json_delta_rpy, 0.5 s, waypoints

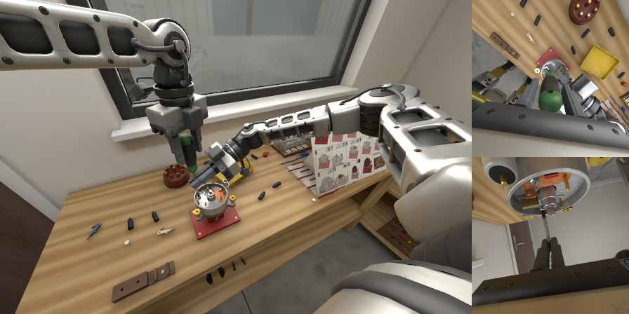R 437 -73 181, -8 90 -43, -100 -8 0, 6. L 437 -76 283, 0 0 -100, 52 -85 0, 46. Base. Head -27 38. Camera 117 -39 505, 71 -35 -61, -45 -89 0

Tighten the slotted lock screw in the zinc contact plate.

{"right": {"position": {"x": 0.0, "y": -0.1, "z": 0.1}, "grip": 0.06}, "left": {"position": {"x": 0.2, "y": 0.2, "z": 0.3}, "rotation": {"roll": 0.1, "pitch": 0.0, "yaw": 0.8}, "grip": 0.09}}
